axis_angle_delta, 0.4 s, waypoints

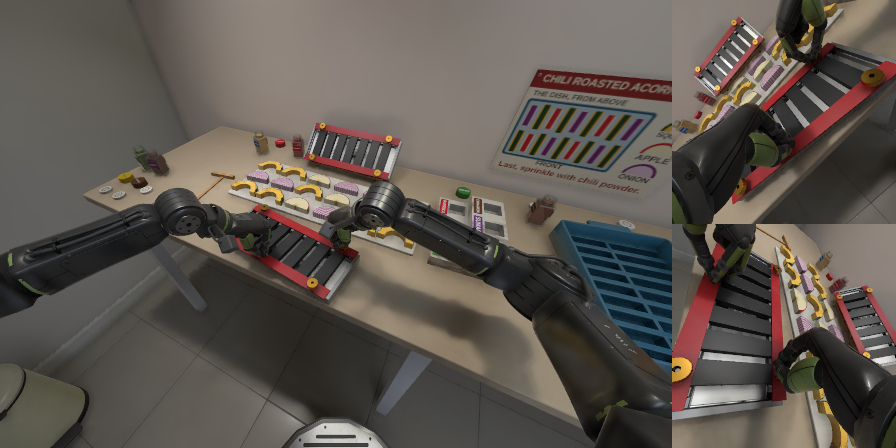R 511 -11 44, -1 0 -100, 85 53 -1, 0, tips 27 50 117, 23 55 123, 6 60 124, -10 43 56, -22 42 51. L 488 186 43, 1 -1 -100, -76 65 -1, 0, tips 15 -43 123, 23 -49 125, 6 -49 124, -10 -43 56, -21 -41 51. Base. Head 0 44. Camera 102 2 512, 72 0 -69, 0 -100 0

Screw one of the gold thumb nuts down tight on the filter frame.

right position: 0.0 -0.4 0.8; rotation: 0.02 0.80 0.60 0.6; gripper: 3.0; thumb: -0.7 -2.8 0.7; index: 0.2 1.4 0.1; middle: 0.0 1.4 0.1; ring: 0.0 -0.1 0.2; little: 0.0 -0.1 0.1
left position: -0.2 0.3 -1.4; rotation: 0.79 0.59 0.16 1.1; thumb: 0.2 -1.2 -0.4; index: -0.2 0.6 -0.2; middle: 0.0 0.5 -0.2; ring: 0.0 0.0 0.0; little: 0.0 0.0 0.0
base: 0.0 0.0 -0.1
